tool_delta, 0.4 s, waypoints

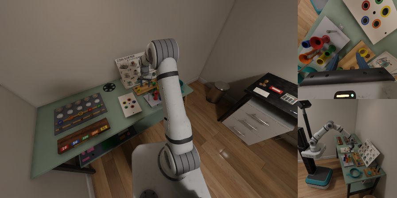R -31 606 659, 1 100 0, -99 1 16, 54. Base. Camera 748, 0 77 64, 100 0 0

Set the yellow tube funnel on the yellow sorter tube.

R466574535500500478500
